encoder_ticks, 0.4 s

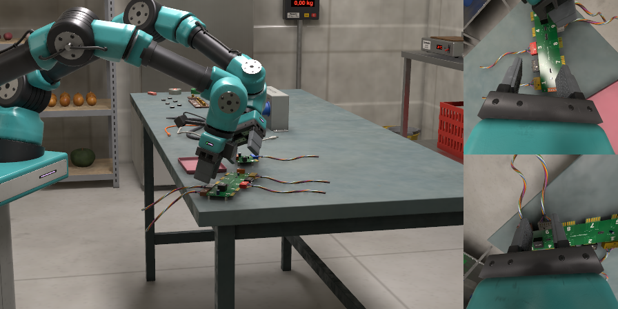R joints -14 63 59 -16 80 19, 741 -109 45, -29 -2 -96, -6 100 0, 34. L joints -8 58 63 39 51 53, 782 23 73, 15 -78 -61, -91 14 -40, 61. Camera 1399 -1726 487, -34 92 -22, 94 35 1
1891,2769,2719,1870,2961,2263,34,1957,2711,2768,2496,2627,2656,61

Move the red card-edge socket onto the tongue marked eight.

1927,2751,2679,1949,2966,2369,60,1920,2695,2776,2333,2580,2213,37
